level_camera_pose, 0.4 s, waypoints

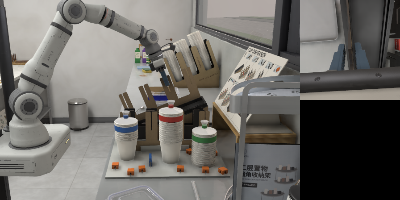R 75 333 1522, 37 93 -1, 0 -1 -100, 18. Camera 573, 0 26 96, 100 1 0
R519583630537593499500499400018

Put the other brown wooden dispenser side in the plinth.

R514572630536593500500499400018
